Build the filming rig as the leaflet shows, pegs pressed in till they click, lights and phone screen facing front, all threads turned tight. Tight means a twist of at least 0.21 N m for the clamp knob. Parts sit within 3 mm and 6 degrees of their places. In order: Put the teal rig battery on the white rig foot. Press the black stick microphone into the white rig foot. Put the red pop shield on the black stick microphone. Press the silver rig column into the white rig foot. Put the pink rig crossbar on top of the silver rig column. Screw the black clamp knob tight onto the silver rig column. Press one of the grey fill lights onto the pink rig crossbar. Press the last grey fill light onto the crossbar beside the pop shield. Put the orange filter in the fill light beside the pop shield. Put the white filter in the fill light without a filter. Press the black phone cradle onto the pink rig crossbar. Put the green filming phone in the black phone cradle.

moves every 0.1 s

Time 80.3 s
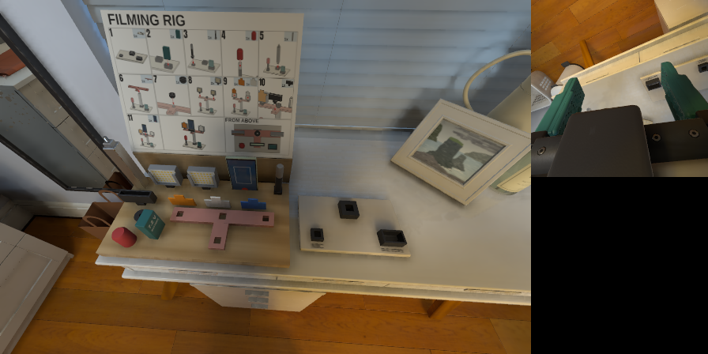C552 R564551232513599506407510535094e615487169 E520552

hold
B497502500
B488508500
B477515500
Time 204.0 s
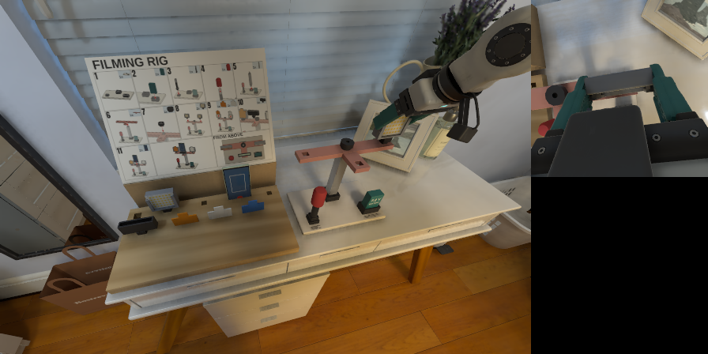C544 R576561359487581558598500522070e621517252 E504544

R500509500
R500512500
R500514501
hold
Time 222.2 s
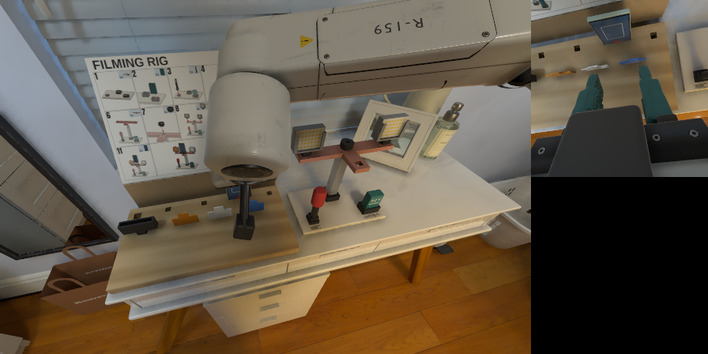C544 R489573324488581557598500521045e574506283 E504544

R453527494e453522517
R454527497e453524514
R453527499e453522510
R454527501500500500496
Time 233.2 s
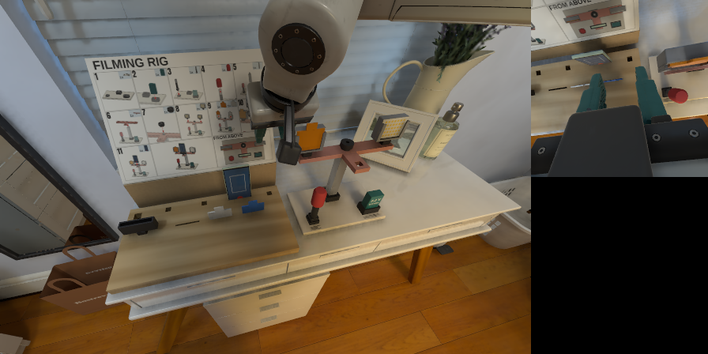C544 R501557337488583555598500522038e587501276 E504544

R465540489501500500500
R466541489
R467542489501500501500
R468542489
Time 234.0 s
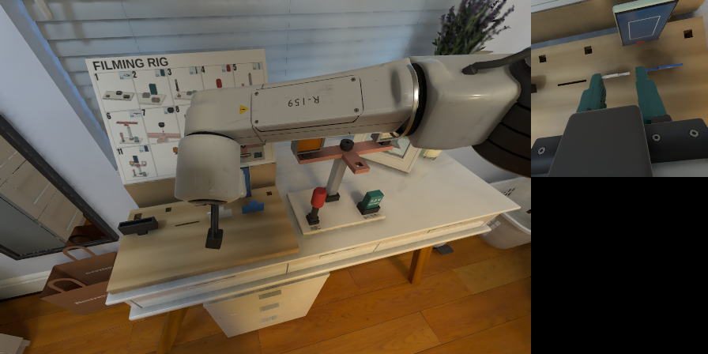C544 R479590331487582556597500523038e566518292 E504544

R483526497501500500500
R490517501
R496508503
hold
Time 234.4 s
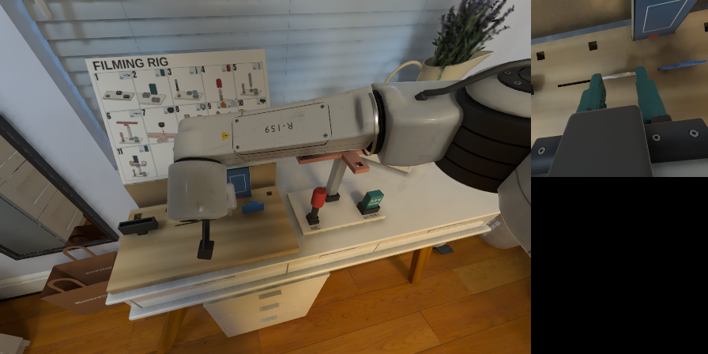C544 R473598331487581557597500523038e559524293 E504544

hold
hold
R500508504
R499517509
R498520511
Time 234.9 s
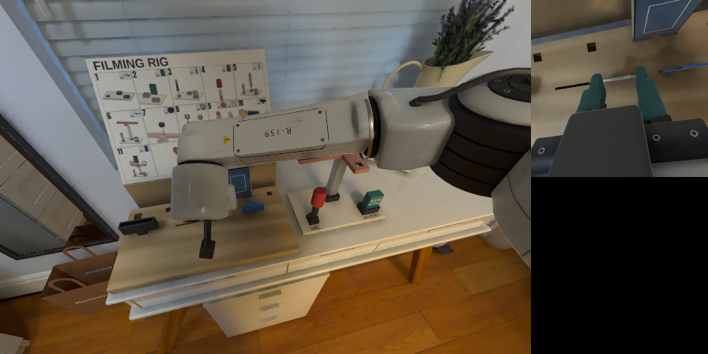C544 R473602333487581557597500523038e559526294 E504544

R498515510501500501500
R499509506
hold
hold
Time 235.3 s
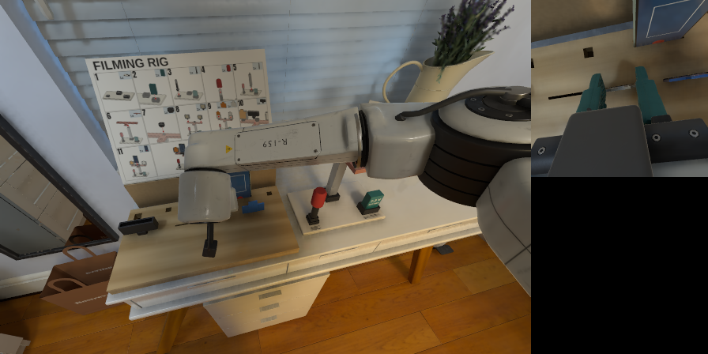C544 R473606336486581558597501523038e558529294 E504544

R500499500500500500462
hold
hold
hold
hold
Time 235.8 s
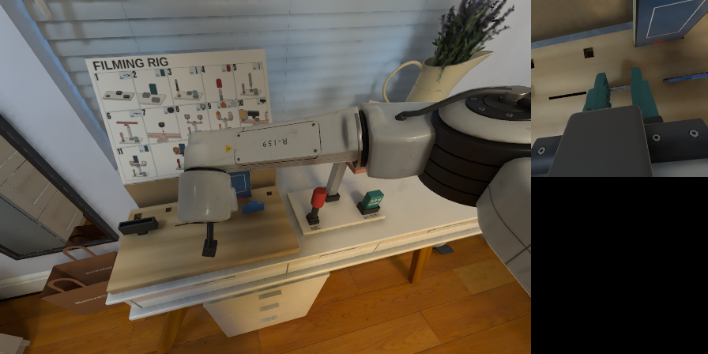C544 R473606336486581558597501522024e558529294 E504544

hold
hold
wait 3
R500496499
R500491499
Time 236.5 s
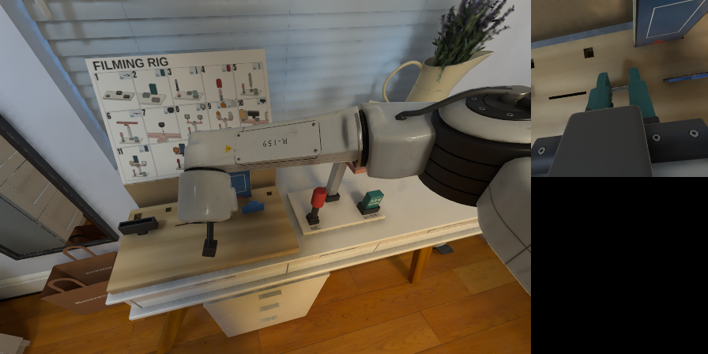C544 R473606336486581558597501523023e558529294 E504544

R500485499
R500480499
R501474499
R503468500
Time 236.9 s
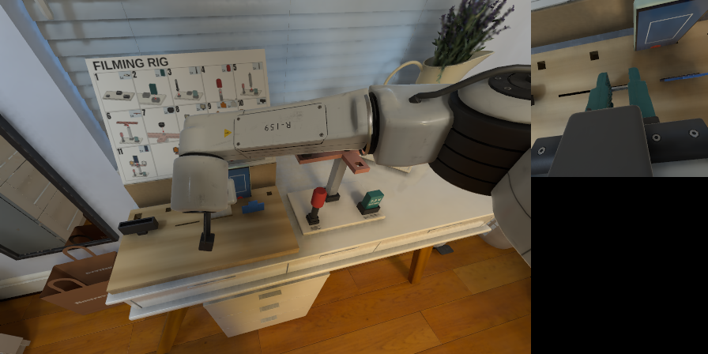C544 R473598335486581558597501523023e559524293 E504544

R511465500
R519463499
R529462499e531477491
R535461499e537478488
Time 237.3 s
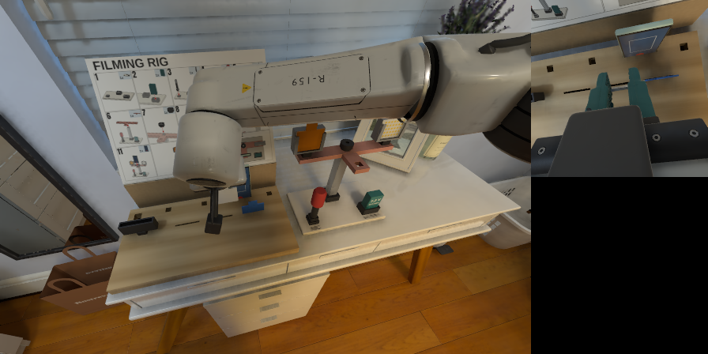C544 R478584335486581558597501523023e568514291 E504544

R539462499
R540463498
R540464498
R541465499
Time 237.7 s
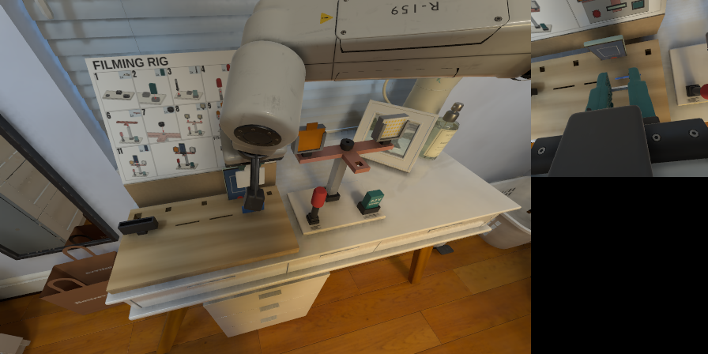C544 R494567332487581558598501521023e581504280 E504544

R542466500
R543467500
R544469501e537493474
R545471503e538509477
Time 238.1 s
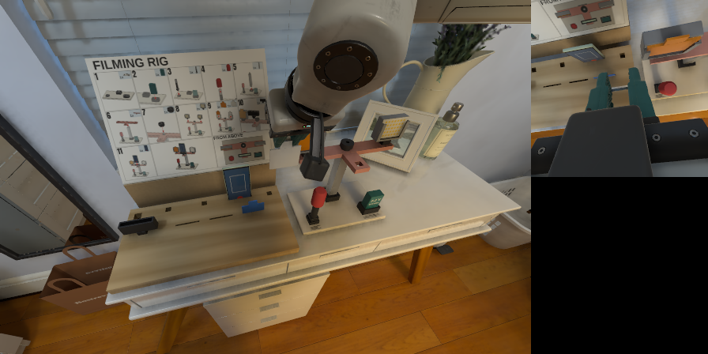C544 R512553332487581558598501522023e597499269 E504544

R547474505e536513477
R549477507
R549480509
R550484512
